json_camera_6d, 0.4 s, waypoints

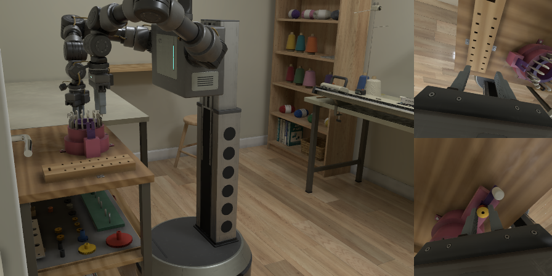R -538 -75 1780, -1 96 29, 30 -27 91, 24. L -357 -99 1418, -2 96 29, -45 -27 86, 55. Base. Camera 531, 2 -96 -29
{"right": {"position": [-0.538, -0.075, 1.780], "rotation": [-0.954, -0.100, 0.284, 0.300, -0.270, 0.915], "gripper": 0.024}, "left": {"position": [-0.357, -0.099, 1.418], "rotation": [-0.895, 0.110, -0.432, -0.445, -0.266, 0.855], "gripper": 0.055}, "base": [0.000, 0.000, 0.000]}

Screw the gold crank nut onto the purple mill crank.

{"right": {"position": [-0.538, -0.073, 1.782], "rotation": [-0.298, -0.279, 0.913, 0.954, -0.071, 0.290], "gripper": 0.016}, "left": {"position": [-0.358, -0.099, 1.418], "rotation": [-0.895, 0.111, -0.432, -0.445, -0.265, 0.855], "gripper": 0.055}, "base": [0.000, 0.000, 0.000]}
